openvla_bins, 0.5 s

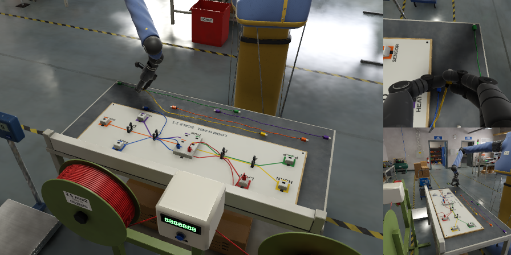R -283 -220 1907, -39 53 75, 44 -61 66, 0, tips 0 -14 159, 15 0 155, -15 17 161. Base. Camera 1184, 0 -76 -64

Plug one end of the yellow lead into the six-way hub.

148 105 76 105 152 137 0 128 133 125 128 124 126 128 124 125 128 128 128
